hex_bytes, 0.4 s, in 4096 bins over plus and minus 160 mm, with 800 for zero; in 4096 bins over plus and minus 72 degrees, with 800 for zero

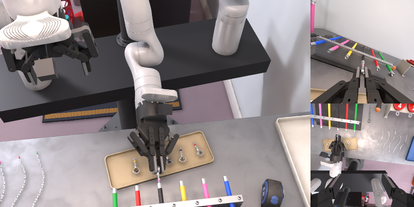R -174 455 385, 0 100 0, -97 0 -23, 85. L -1 712 328, 11 13 -98, -92 -36 -15, 8. Camera 1609, -1 82 57, 100 1 0

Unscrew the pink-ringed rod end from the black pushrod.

8008008008008008000038038037FE80380A4CCEE4
